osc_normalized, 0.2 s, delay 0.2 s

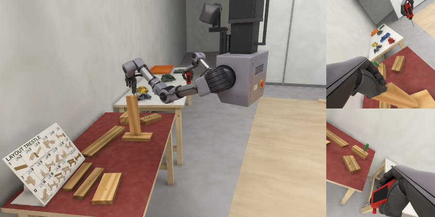R 659 -459 338, 0 0 -100, 97 26 0, 33, tips -3 20 122, 22 65 124, 5 72 125, -14 78 122, -32 67 109. L 713 148 370, 7 0 -100, -66 75 -5, 0, tips 15 -39 125, 21 -52 125, 5 -52 125, -12 -42 58, -28 -40 53. Base. Camera -457 1206 801, 61 -71 -34, -77 -63 -6

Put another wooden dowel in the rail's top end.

[0.000, 0.000, 0.000, 0.000, 0.000, 0.000, 0.64, 0.000, 0.000, 0.000, 0.000, 0.000, 0.000, 0.000, 0.000, 0.000, 0.000, 0.000, 0.000, 0.000, 0.000, 0.000, -0.003, 0.001, 0.000, 0.000, 0.000, 0.000, 1.00, 0.000, -0.011, -0.004, -0.001, 0.009, -0.004, 0.000, 0.007, -0.004, 0.000, 0.000, 0.000, 0.000, 0.000, 0.000, 0.000, 0.000, 0.000]
